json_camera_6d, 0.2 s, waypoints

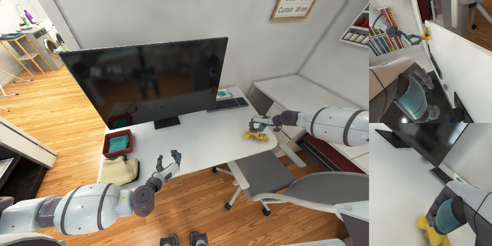R 487 57 869, 0 67 74, -50 -64 58, 0, tips 18 58 150, 26 67 154, 6 69 154. L -96 184 679, -26 -45 85, -96 20 -18, 46, tips 21 -25 153, 30 -91 155, 6 -92 155. Base. Head -5 48. Camera 1073, 0 -67 -74
{"right": {"position": [0.487, 0.057, 0.869], "rotation": [-0.865, 0.371, -0.338, -0.502, -0.643, 0.578], "gripper": 0.000, "thumb": [0.018, 0.058, 0.150], "index": [0.026, 0.067, 0.154], "middle": [0.006, 0.069, 0.154]}, "left": {"position": [-0.096, 0.184, 0.679], "rotation": [0.089, 0.868, 0.488, -0.962, 0.201, -0.183], "gripper": 0.046, "thumb": [0.021, -0.025, 0.153], "index": [0.030, -0.091, 0.155], "middle": [0.006, -0.092, 0.155]}, "base": [0.000, 0.000, 0.000], "head": [-0.086, 0.836]}

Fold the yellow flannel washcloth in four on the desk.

{"right": {"position": [0.483, 0.051, 0.862], "rotation": [-0.858, 0.379, -0.346, -0.514, -0.638, 0.573], "gripper": 0.000, "thumb": [0.025, 0.080, 0.139], "index": [0.029, 0.046, 0.145], "middle": [0.007, 0.060, 0.149]}, "left": {"position": [-0.096, 0.184, 0.679], "rotation": [0.089, 0.868, 0.488, -0.962, 0.202, -0.183], "gripper": 0.046, "thumb": [0.022, -0.026, 0.153], "index": [0.030, -0.091, 0.155], "middle": [0.006, -0.092, 0.154]}, "base": [0.000, 0.000, 0.000], "head": [-0.086, 0.836]}
